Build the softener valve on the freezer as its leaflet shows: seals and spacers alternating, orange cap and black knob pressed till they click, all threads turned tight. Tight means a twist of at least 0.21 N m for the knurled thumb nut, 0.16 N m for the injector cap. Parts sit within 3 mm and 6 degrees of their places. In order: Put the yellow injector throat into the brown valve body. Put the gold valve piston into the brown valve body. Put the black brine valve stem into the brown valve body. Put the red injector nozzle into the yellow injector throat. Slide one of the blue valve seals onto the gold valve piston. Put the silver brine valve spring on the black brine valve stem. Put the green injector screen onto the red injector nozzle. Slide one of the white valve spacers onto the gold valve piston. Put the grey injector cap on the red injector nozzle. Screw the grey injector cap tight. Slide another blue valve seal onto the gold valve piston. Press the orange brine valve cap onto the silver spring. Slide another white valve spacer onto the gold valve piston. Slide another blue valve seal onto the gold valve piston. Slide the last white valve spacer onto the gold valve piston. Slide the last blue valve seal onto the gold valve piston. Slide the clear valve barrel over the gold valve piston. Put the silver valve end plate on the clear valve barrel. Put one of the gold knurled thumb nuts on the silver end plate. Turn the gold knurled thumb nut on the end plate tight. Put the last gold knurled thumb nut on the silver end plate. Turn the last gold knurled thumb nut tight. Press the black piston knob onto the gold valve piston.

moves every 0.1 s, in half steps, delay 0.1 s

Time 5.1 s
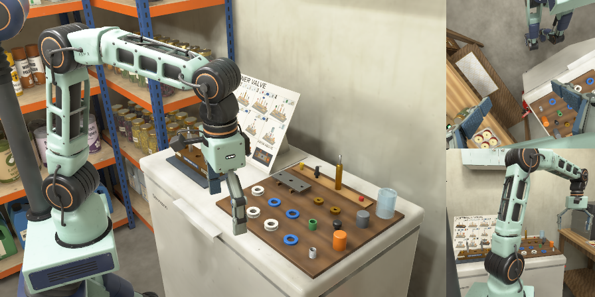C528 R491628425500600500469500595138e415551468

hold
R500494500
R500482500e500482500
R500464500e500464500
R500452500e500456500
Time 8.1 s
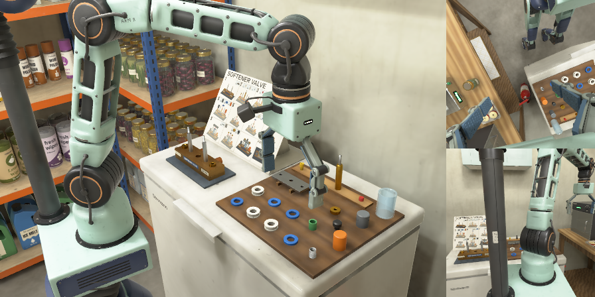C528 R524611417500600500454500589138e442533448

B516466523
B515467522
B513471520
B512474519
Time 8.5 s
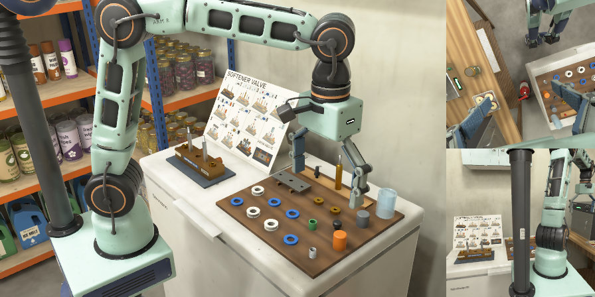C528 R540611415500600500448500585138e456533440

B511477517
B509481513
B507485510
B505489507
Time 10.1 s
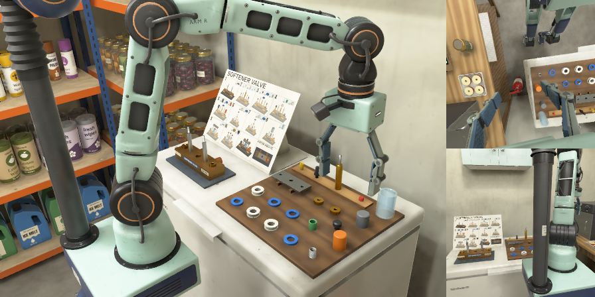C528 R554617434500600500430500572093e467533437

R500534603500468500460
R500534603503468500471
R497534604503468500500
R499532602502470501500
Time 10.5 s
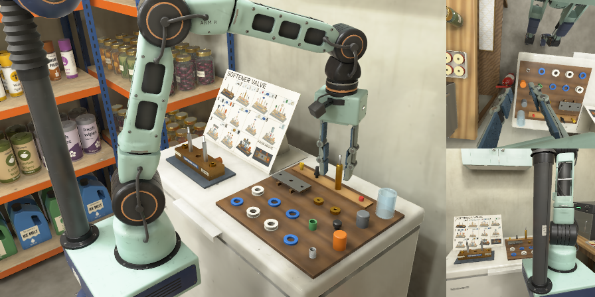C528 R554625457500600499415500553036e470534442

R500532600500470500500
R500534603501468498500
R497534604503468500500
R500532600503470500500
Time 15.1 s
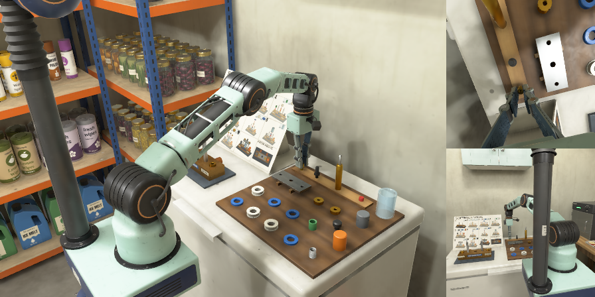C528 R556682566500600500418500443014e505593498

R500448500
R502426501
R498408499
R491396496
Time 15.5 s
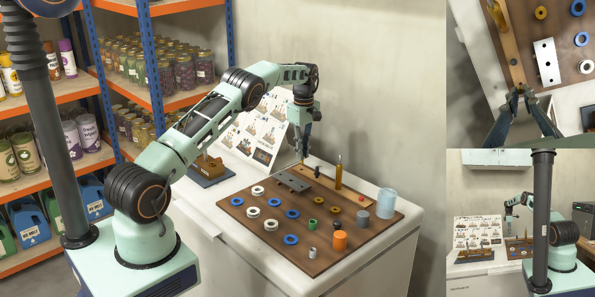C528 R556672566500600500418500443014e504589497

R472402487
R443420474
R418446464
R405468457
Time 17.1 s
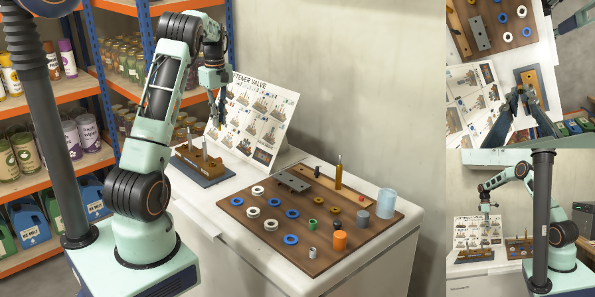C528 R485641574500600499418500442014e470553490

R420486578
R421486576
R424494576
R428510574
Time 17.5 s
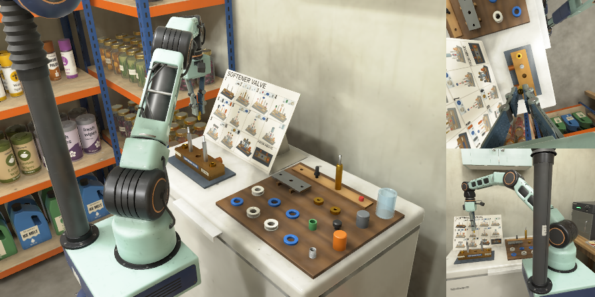C528 R467637591500600499418500442014e463565504

R436538562
R455574542
R477594525
R492602511
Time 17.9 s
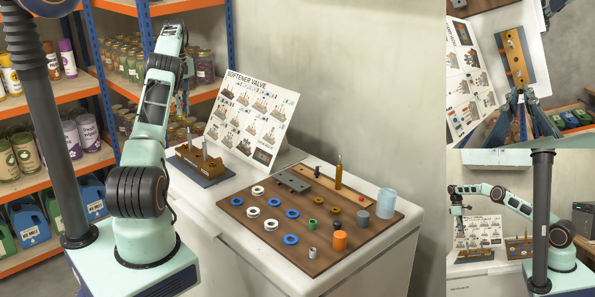C528 R454645604500600499418500442014e453583517

R500590503
R503566500
R501540498
R500516500
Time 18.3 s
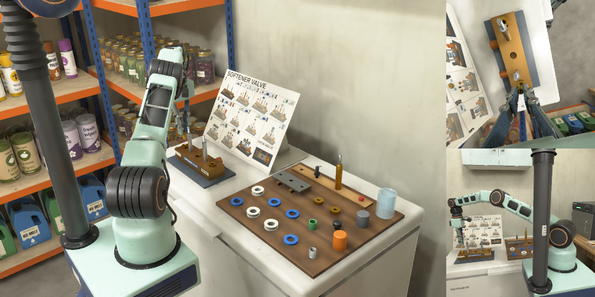C528 R453664606500600500419500442014e455586519

hold
hold
hold
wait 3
R499512502
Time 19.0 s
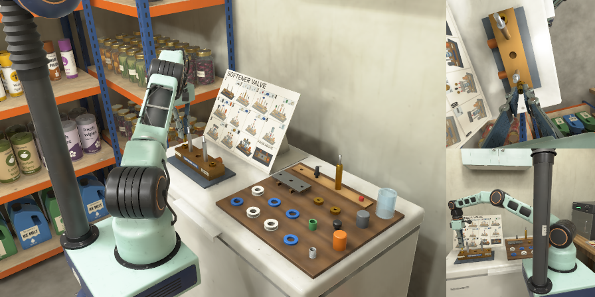C528 R453666606500600500419500442014e455586519

R496522502
R496522502
R497516500
R500518500
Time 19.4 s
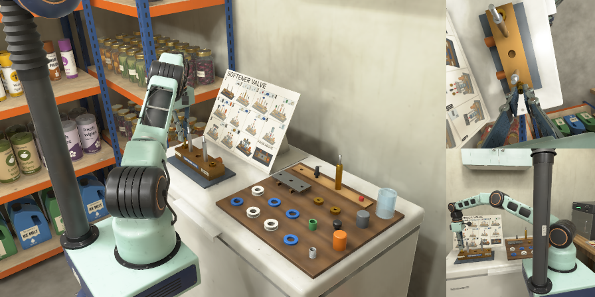C528 R452670606500600500419500442014e455588519

R500522500
R500522500
R500516500
R500508500
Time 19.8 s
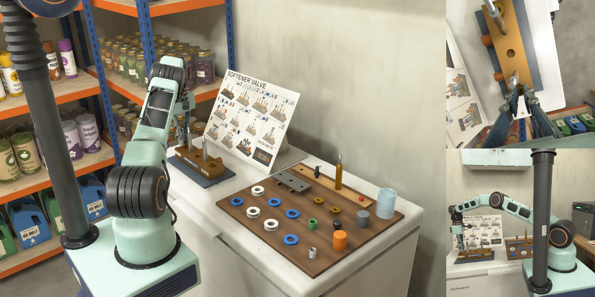C528 R452675606500600500419500442014e455589520

hold
hold
R500502500500500500526
hold
hold
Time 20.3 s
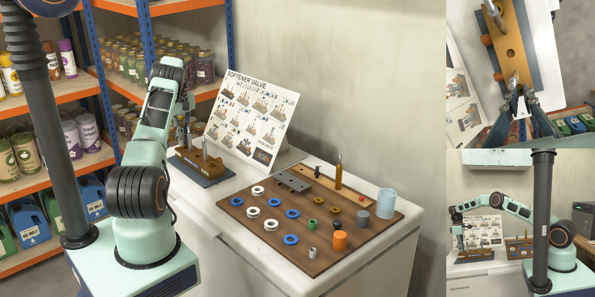C528 R452675606500600500419500442014e455589520

hold
hold
R500500500
R500490500
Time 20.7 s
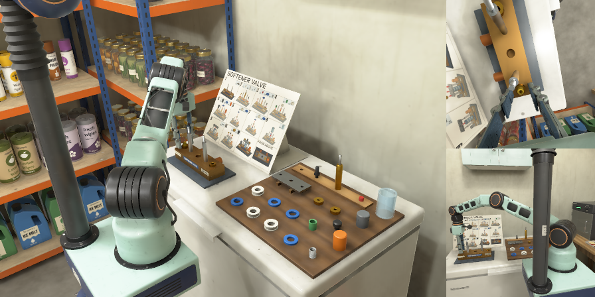C528 R452675606500600500419500442040e455589520

R500470500
R500442500
R500418500
R504402498
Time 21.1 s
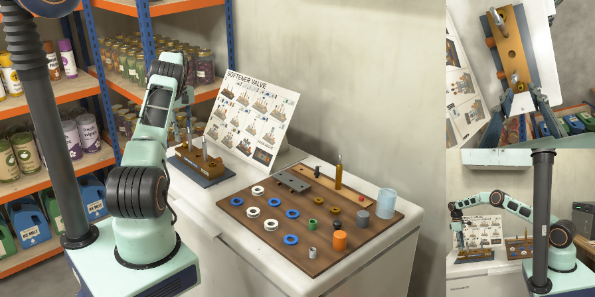C528 R452666606500600500419500442040e455587519

R513400492
R532410479
R556434459
R577460444
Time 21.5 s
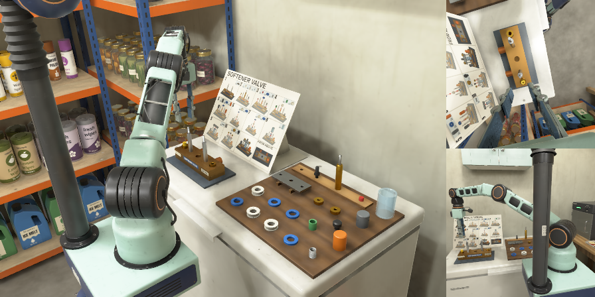C528 R457646603500600501419500442040e455580516

R584484437
R587498437
R587502437
R588502435
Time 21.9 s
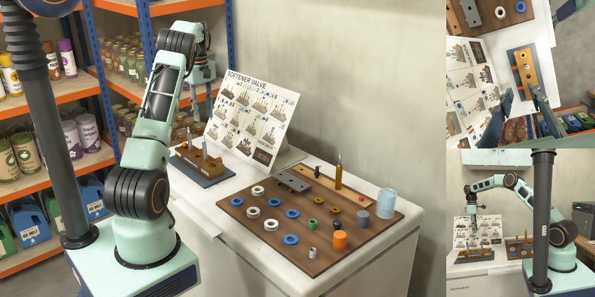C528 R476643589500600501419500442040e466564503

R588502435
R587504437
R586504438
R587502439
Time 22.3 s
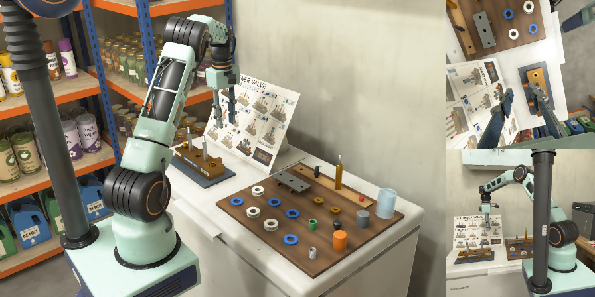C528 R495644574500600500419500442040e474556492

R587502439
R592504440
R591504442
R593504441
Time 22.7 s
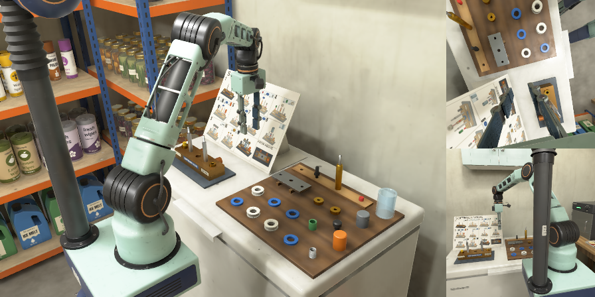C528 R515644561500600500419500442040e480553484

R591504444
R596504448
R598504452
R598504455
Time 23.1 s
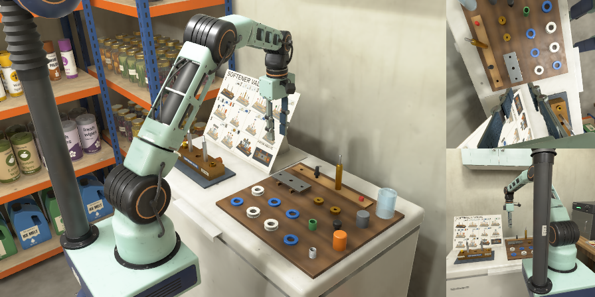C528 R536645549500600500419500442040e488553478

R598504459
R601504461
R602504467
R604506468
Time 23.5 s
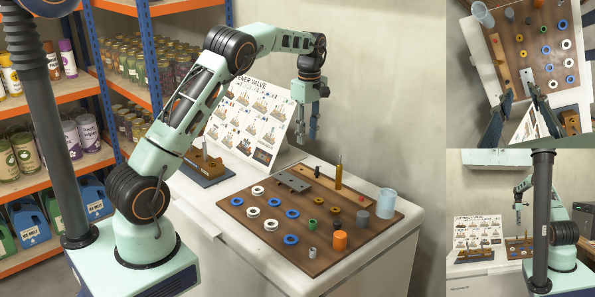C528 R558646539500600500419500442040e498559476

R597508471
R581512476
R552518485
R527518493
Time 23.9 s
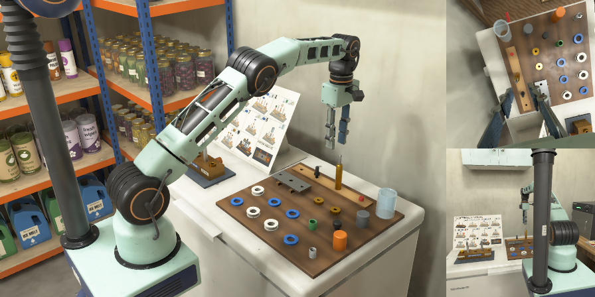C528 R577648533499600500419499442040e509572477

hold
hold
hold
hold
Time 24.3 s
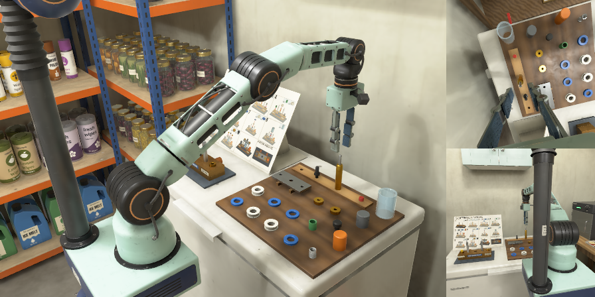C528 R579649533500600500419500442040e511575478

hold
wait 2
R502518501
R503538500
R501550498
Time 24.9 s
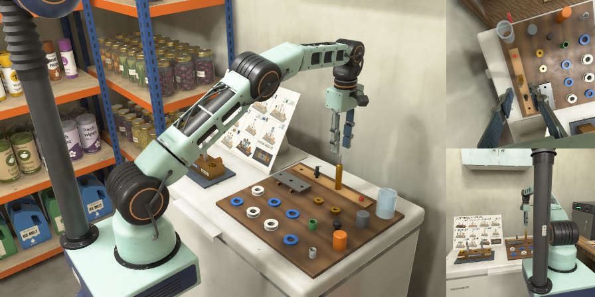C528 R579652533500600500419500442040e511576478

R500550500
R500548500
R500548500
R500546500
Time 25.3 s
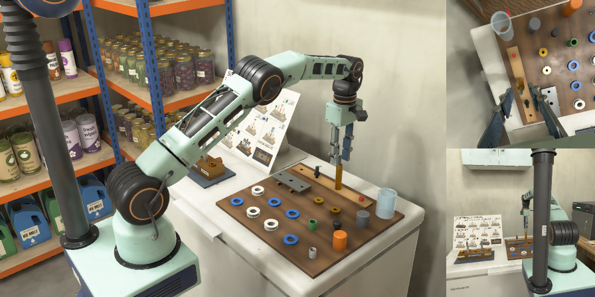C528 R579663533500600500419500442040e513578478

R500538500
R500522500
hold
hold
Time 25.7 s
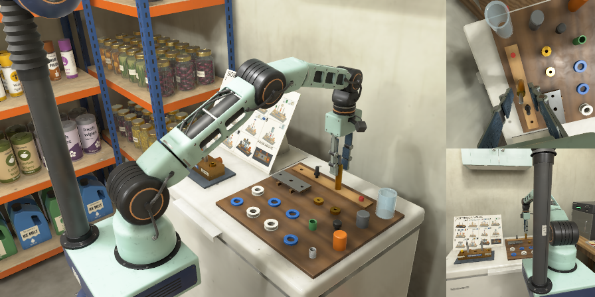C528 R579670533500600500419500442040e514580478

hold
hold
R500500500500500500460
hold
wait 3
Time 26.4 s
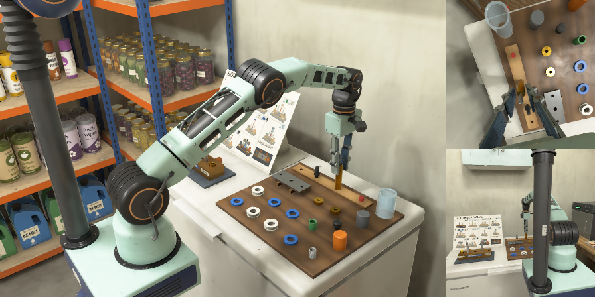C528 R579670533500600500419500442022e514580478

hold
hold
hold
R498490499
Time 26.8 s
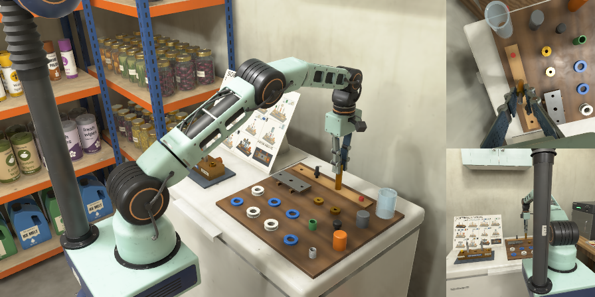C528 R579670533500600500419500442019e514580478

R497474500
R482456504
R456450510
R428452515
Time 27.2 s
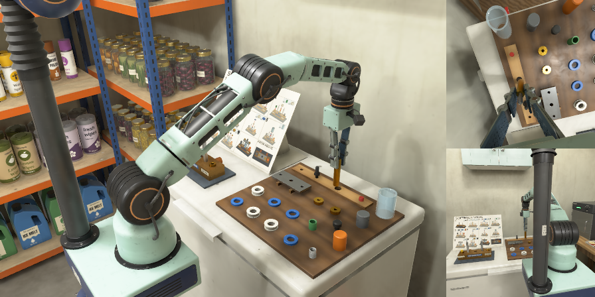C528 R576664533500600500418500442019e512577478

R407460517
R400468520
R398470523
R400470527
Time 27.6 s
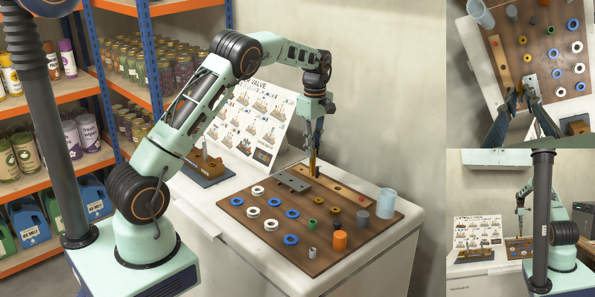C528 R556656538501600500418501442019e501562476

R401470533
R400468537
R402466541
R407466544
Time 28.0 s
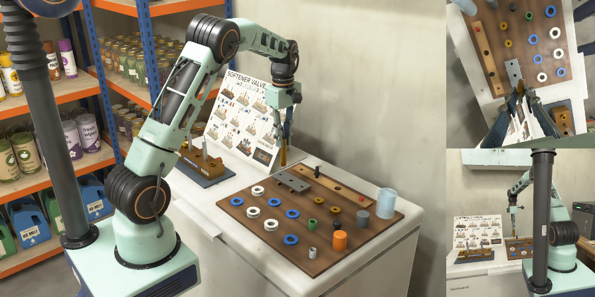C528 R534649545501600500418501442019e490553476

R409468548
R408468550
R410466551
R411464552
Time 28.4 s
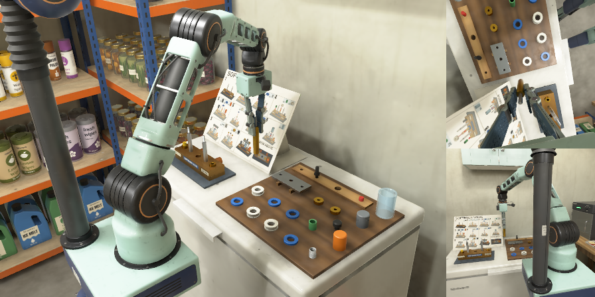C528 R514642556500600500418500442019e481549478

R412466555
R413466556
R412466555
R412466555
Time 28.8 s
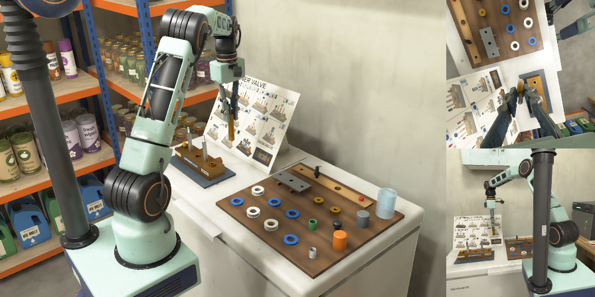C528 R494635569500600500418500442019e474550484

R413468556
R413478556
R413494556
R426524548
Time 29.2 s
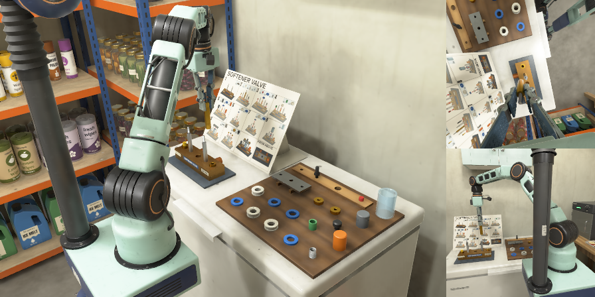C528 R475629581500600499418500442019e467554493

R451564531
R475592514
R492598504
R500584500
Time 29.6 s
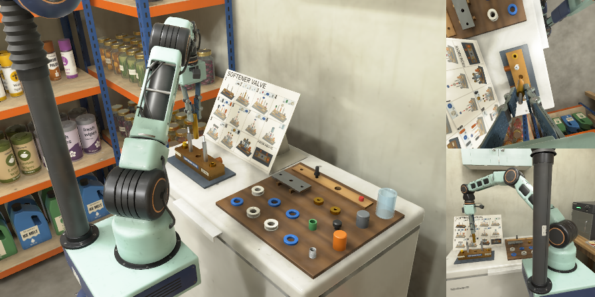C528 R465644587500600500419500442019e463560501

R501560498
R501534498
R501512498
hold
